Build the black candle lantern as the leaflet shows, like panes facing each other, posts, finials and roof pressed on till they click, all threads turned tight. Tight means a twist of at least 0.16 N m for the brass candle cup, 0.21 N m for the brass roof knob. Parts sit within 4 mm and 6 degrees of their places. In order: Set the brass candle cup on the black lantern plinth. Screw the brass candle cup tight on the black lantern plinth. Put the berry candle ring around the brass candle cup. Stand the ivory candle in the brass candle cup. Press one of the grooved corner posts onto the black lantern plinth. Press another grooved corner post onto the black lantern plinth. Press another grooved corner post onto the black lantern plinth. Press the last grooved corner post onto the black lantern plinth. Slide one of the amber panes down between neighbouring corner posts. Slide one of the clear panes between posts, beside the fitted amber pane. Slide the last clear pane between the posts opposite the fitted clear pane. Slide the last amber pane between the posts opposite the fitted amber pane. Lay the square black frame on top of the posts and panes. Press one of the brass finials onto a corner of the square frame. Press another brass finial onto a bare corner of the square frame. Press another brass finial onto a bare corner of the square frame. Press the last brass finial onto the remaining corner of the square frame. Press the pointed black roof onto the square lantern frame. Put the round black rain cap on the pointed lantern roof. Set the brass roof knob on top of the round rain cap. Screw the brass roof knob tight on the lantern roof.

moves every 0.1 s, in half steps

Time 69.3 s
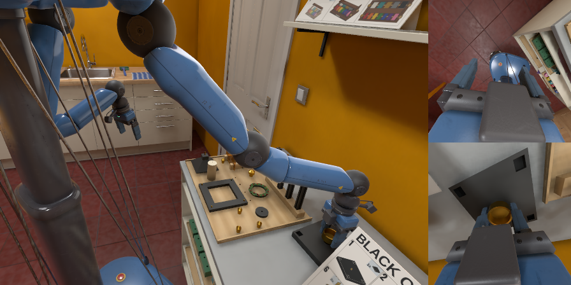C529 R602655381500600500477500597048e525574380 L407629494510598518585500448094e360592417

hold
hold
R500500500500494500500
R500500500500458500500
R500498500500418500500
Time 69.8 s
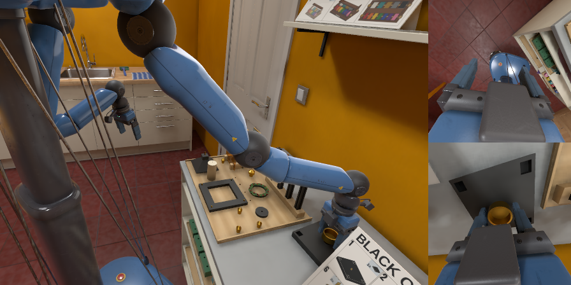C529 R602656381500600500456500590057e525574380 L407629494510598518585500448094e360592417

R500498500500400500500
R500500500500398500500
R500500500500398500500
R500500500500400500500
R500500500500400500500
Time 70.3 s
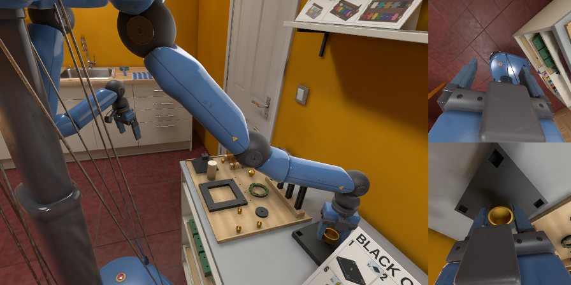C529 R602656381500600500403500524057e526573380 L407629494510598518585500448094e360592417

R500498500500398500500
R500498500501398498500
R498500499501398498500
R498500499500398500500
R500500500500398500500
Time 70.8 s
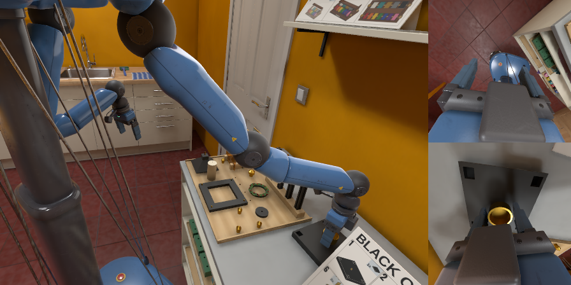C529 R602656381500600501433501426057e525574380 L407629494510598518585500448094e360592417

R500500500500400500500
R500500500498400499500
R500498500498398499500
R500498500500398500500
R500498500500398500500
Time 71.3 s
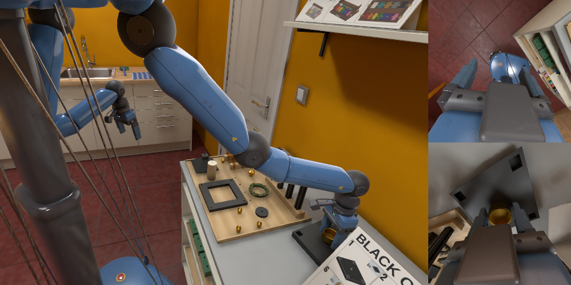C529 R602655381500600500523500403057e525574380 L407629494510598518585500448094e360592417

R500500500500398500500
R500500500500398500500
R500500500500400500500
R498500499500400500500
R500500500500398500500
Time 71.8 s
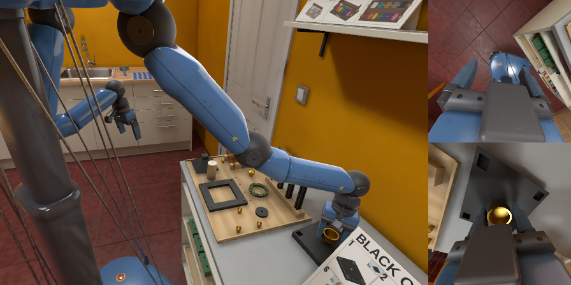C529 R602656381500600501593501464057e526573380 L407629494510598518585500448094e360592417

R500500500500398500500
R500498500500398497500
R499498502501398498500
R497500500500398500500
R500500500498398499500
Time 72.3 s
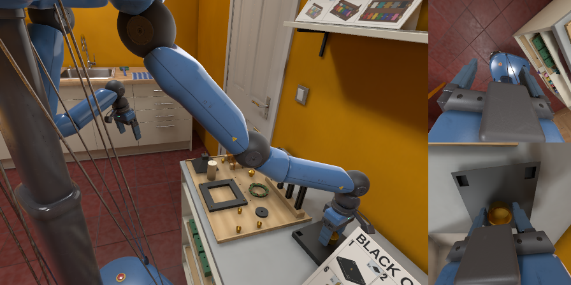C529 R602655381500600501587500549057e525574380 L407629494510598518585500448094e360592417

R500500500500400500500
R500498500500400500500
R500498500500406500500
R500500500500442500500
R500500500501480498500
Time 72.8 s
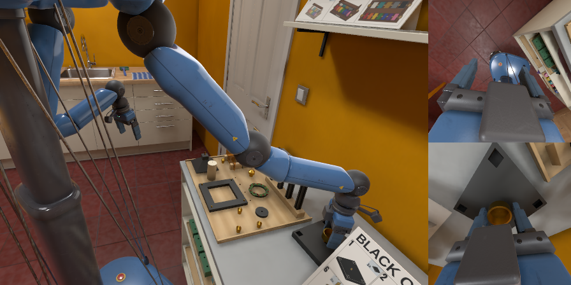C529 R602655381500600500522500597057e526573380 L407629494510598518585500448094e360592417

hold
R498500499500500500496
R501498498
hold
R500500500500500500496
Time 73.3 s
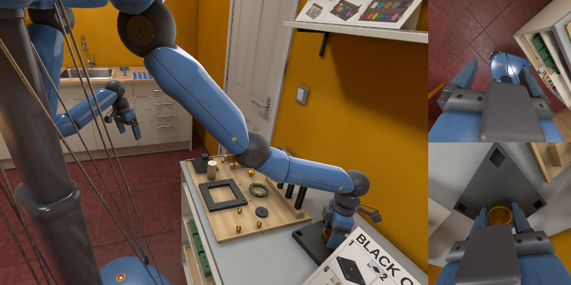C529 R602656381500600501521499598048e525574380 L407629494510598518585500448094e360592417

hold
R500498500500500500496
hold
R500498500
R500498500500508500500
R500498500500544500496
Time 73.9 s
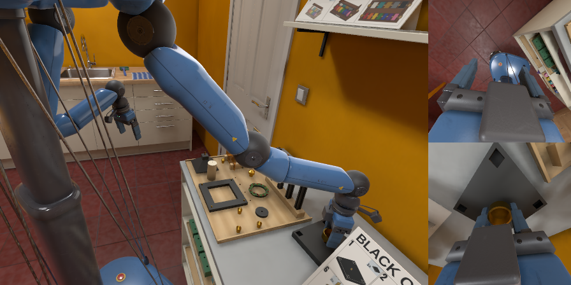C529 R602656381500600500523500597047e525574380 L407629494510598518585500448094e360592417

R500498500500582500500
R500498500500598500500
R500498500500600500500
R500498500500602500500
R500498500500602500500
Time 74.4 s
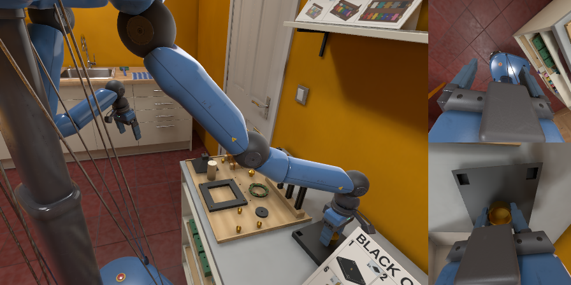C529 R602656381500600500585500552047e525574380 L407629494510598518585500448094e360592417

R502498501500602500500
R502498501502602501500
R502498501502602501500
R502498501500602500500
R502498501500602500500
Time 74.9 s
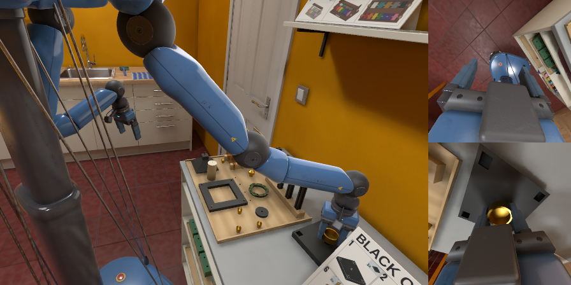C529 R602656381500600500587500450047e525574380 L407629494510598518585500448094e360592417

R502498501500602500500
R502498501502602501500
R502498501502600501500
R502498501500600500500
R503498500502602501500
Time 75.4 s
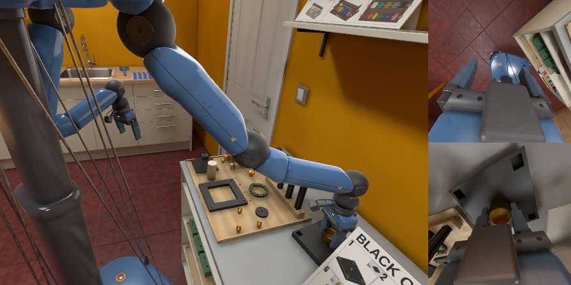C529 R601656381500600500517500401047e525574380 L407629494510598518585500448094e360592417

R503498500502602501500
R503498500500602500500
R503498500500602500500
R503498500500602500500
R503498500500602500500
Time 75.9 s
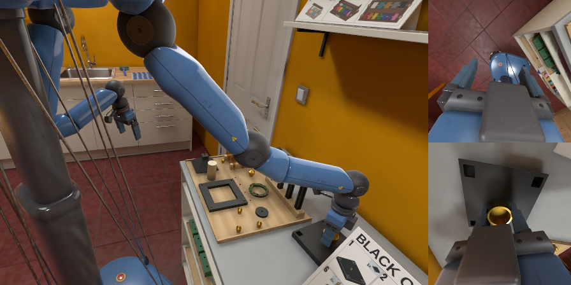C529 R601656381500600500422500438047e525574380 L407629494510598518585500448094e360592417

R503498500500602500500
R503498500500602500500
R501498498500602500500
R501498498500602500500
R501498498500602500500
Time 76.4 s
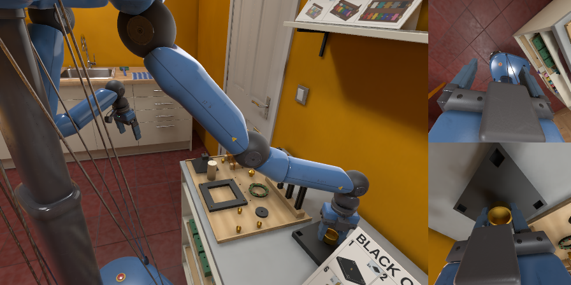C529 R602656381500600500405500530047e525574380 L407629494510598518585500448094e360592417

R501498498500602500500
R501498498500602500500
R501498498500602500500
R500498500500594500500
R500498500502558501500
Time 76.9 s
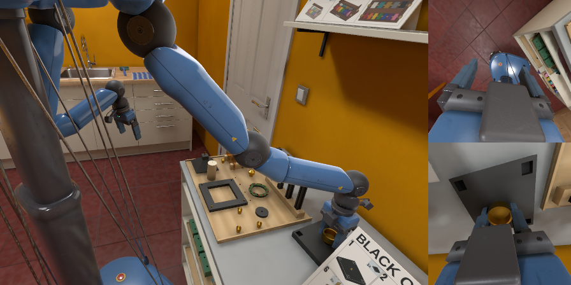C529 R602656381500600500469500595047e525574380 L407629494510598518585500448094e360592417

hold
hold
R500498500500500500500
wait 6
R500496500
hold
hold
R500496500500500500510
R500496500500500500509
hold
